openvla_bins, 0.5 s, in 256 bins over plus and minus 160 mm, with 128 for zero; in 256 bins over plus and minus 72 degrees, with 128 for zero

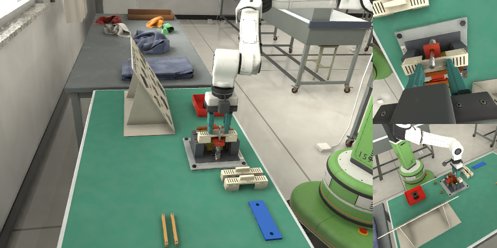R 103 15 1051, -5 87 49, -99 3 -16, 43. Base. Camera 639, 4 -87 -49

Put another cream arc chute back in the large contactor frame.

128 125 126 128 128 128 146 128 128 128
